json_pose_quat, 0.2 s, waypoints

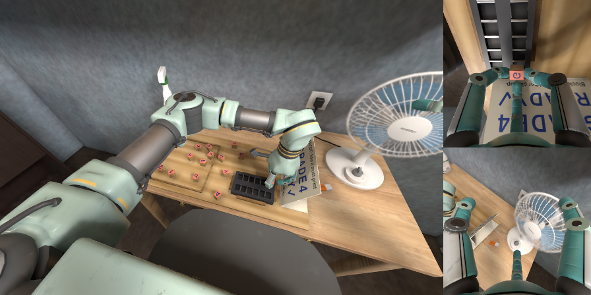R 448 -314 388, 84 36 -41, 33 -93 -15, 142, tips 0 -82 147, 71 41 147, -71 41 147. L 436 -72 63, -1 0 -100, 87 49 0, 22, tips 0 20 146, 19 -11 147, -14 -8 145. Base. Head 16 47. Camera 102 20 547, 66 19 -73, 28 -96 0
{"right": {"position": [0.448, -0.314, 0.388], "rotation": [0.153, -0.832, -0.104, -0.523], "gripper": 0.142, "thumb": [0.000, -0.082, 0.147], "index": [0.071, 0.041, 0.147], "middle": [-0.071, 0.041, 0.147]}, "left": {"position": [0.436, -0.072, 0.063], "rotation": [0.005, -0.505, -0.863, 0.000], "gripper": 0.022, "thumb": [0.000, 0.020, 0.146], "index": [0.019, -0.011, 0.147], "middle": [-0.014, -0.008, 0.145]}, "base": [0.000, 0.000, 0.000], "head": [0.285, 0.815]}

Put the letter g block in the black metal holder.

{"right": {"position": [0.448, -0.315, 0.388]}, "left": {"position": [0.437, -0.072, 0.060], "rotation": [0.000, -0.506, -0.863, 0.000], "gripper": 0.007, "thumb": [0.000, 0.016, 0.145], "index": [0.015, -0.006, 0.145], "middle": [-0.013, -0.008, 0.144]}}
